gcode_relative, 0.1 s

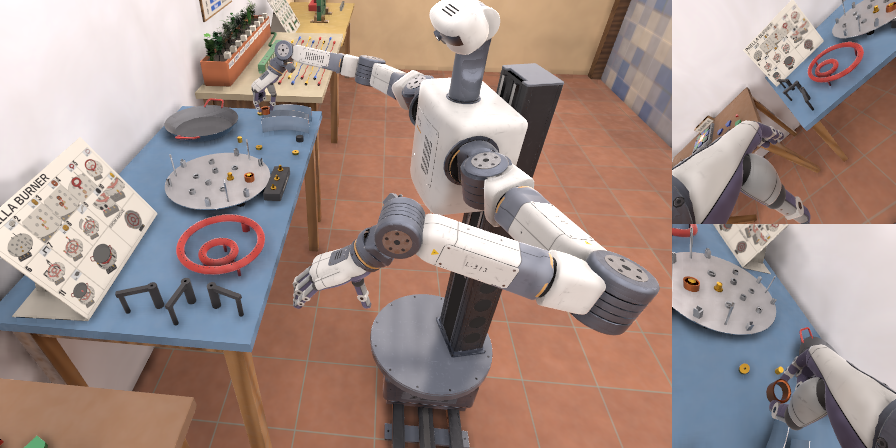R 539 -651 137, 0 0 -100, 96 27 0, 17, tips 15 24 124, 15 68 125, 7 45 63, -10 42 56, -22 41 52. L 420 410 223, 0 0 -100, -94 34 0, 96, tips 15 12 123, 21 -106 124, 4 -106 125, -13 -107 122, -28 -104 102. Base. Camera 489 931 819, -11 -77 -63, -99 14 -1

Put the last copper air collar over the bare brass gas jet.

T1 G91 G1 X9.7 Y20.4 Z4.0 A0.0 B0.0 C0.0 S1.7
